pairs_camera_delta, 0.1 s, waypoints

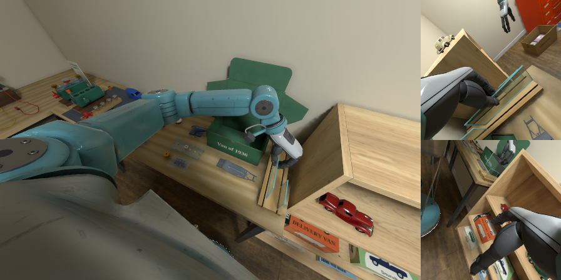R 431 479 216, 0 64 77, -8 -77 63, 96, tips 15 -12 123, 21 106 124, 4 106 125. L 221 78 461, 1 65 76, -88 -36 31, 0, tips 15 -40 125, 21 -53 125, 5 -53 125. Base. Head 35 50. Camera 1334, 0 -64 -77

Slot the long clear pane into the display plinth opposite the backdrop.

R: position x=+0 y=+0 z=+0 | L: position x=+0 y=+0 z=+0 rotation rx=+0.3 ry=-0.2 rz=-0.2 thumb thumb_x=-1 thumb_y=-3 thumb_z=-4 index index_x=-1 index_y=+2 index_z=-2 middle middle_x=-1 middle_y=+1 middle_z=-3 | base forward=+0 left=+0 turn_left=+0.0 | head pan=-1.0 tilt=+0.0
